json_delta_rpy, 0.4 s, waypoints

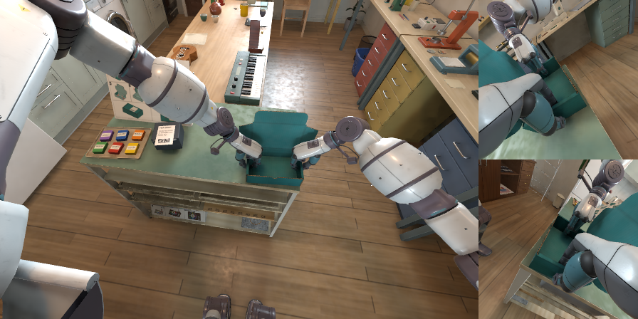R 599 -179 832, 0 0 -100, 1 100 0, 0, tips 21 47 152, 25 69 153, 9 56 79. L 585 32 827, 1 0 -100, -6 100 0, 2, tips 23 -41 153, 25 -72 153, 9 -56 74. Base. Head 8 55. Camera 136 9 1504, 57 8 -82, 14 -99 0

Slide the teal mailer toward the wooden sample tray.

{"right": {"position": {"x": 0.3, "y": 0.9, "z": -4.5}, "rotation": {"roll": 0.0, "pitch": 0.2, "yaw": 0.2}, "thumb": {"thumb_x": 5.6, "thumb_y": 30.5, "thumb_z": -13.0}, "index": {"index_x": 5.9, "index_y": -28.6, "index_z": -14.7}, "middle": {"middle_x": 0.0, "middle_y": 0.0, "middle_z": 0.2}}, "left": {"position": {"x": -0.9, "y": 3.5, "z": 0.1}, "rotation": {"roll": -0.3, "pitch": 1.0, "yaw": 0.1}, "grip": 0.00, "thumb": {"thumb_x": -0.9, "thumb_y": -3.0, "thumb_z": 0.0}, "index": {"index_x": 0.0, "index_y": -1.0, "index_z": 1.0}, "middle": {"middle_x": 0.0, "middle_y": 1.0, "middle_z": 7.9}}, "base": {"forward": -0.1, "left": 0.1, "turn_left": 0.0}, "head": {"pan": -0.1, "tilt": -0.1}}
